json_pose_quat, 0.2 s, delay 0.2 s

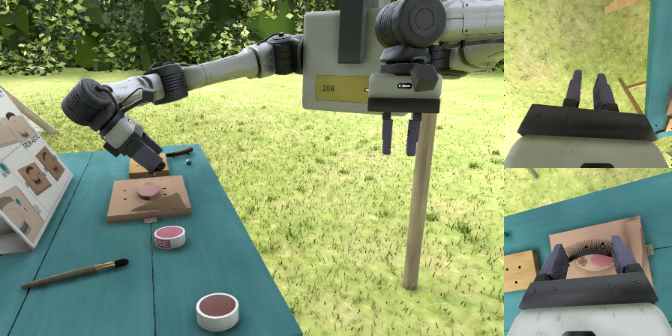R 589 -266 94, -48 51 -71, 73 68 -1, 71. L 596 244 179, 12 3 -99, 24 -97 0, 22. Base. Camera 1219 372 330, -82 -50 -29, -52 85 -1
{"right": {"position": [0.589, -0.266, 0.094], "rotation": [0.348, -0.370, -0.849, -0.147], "gripper": 0.071}, "left": {"position": [0.596, 0.244, 0.179], "rotation": [0.008, -0.990, -0.123, -0.063], "gripper": 0.022}, "base": [0.000, 0.000, 0.000]}

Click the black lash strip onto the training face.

{"right": {"position": [0.584, -0.249, 0.089], "rotation": [0.389, -0.345, -0.839, -0.162], "gripper": 0.061}, "left": {"position": [0.596, 0.243, 0.179]}}
